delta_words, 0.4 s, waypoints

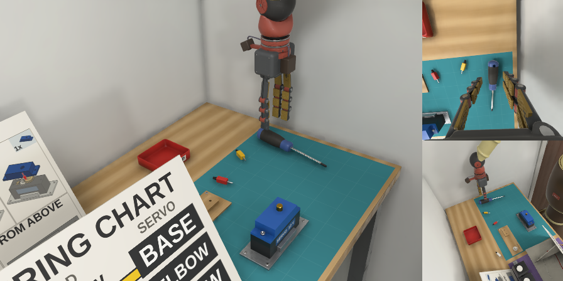R 124 531 906, 0 100 -1, 67 0 75, 54. Camera 613, -3 55 84, 100 5 0

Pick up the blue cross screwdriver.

R down 59 away 2 tipaway 0
